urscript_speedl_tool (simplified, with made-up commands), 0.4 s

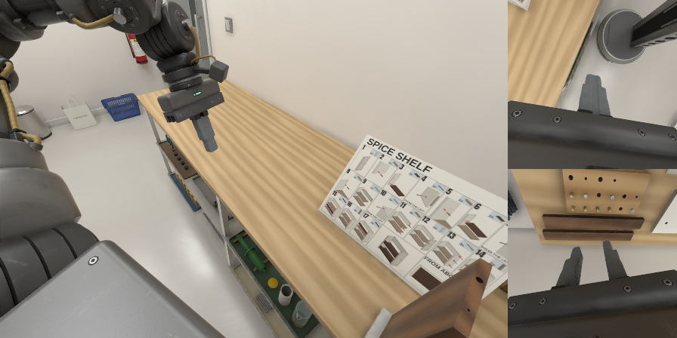R 789 432 145, 20 94 26, -81 1 59, 32. L -92 265 370, 26 94 -21, -65 1 -76, 0. Base. Head 32 42. Camera 624, 0 67 74, 100 0 0

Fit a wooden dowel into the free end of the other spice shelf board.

right: speedl(in_tool([0.003, -0.007, -0.002, 0.01, 0.00, 0.02]), a=5)
right: rq_move(181)
left: speedl(in_tool([0.003, -0.002, 0.002, -0.01, 0.00, 0.02]), a=5)
left: rq_move(254)
set_base([0.000, 0.000, 0.112])
set_head([0.00, 0.00])
